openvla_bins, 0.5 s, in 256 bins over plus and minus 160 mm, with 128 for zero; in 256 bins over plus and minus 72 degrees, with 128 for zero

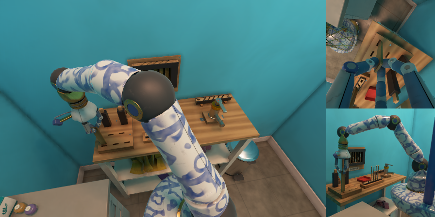R -294 81 643, 0 66 75, -18 -74 65, 4, tips 0 -13 147, 7 5 145, -7 5 146. Base. Camera 708, 0 -67 -74

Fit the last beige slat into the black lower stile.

167 104 117 127 113 111 0 128 128 128 128 128 128 128 128 128 128 128 128
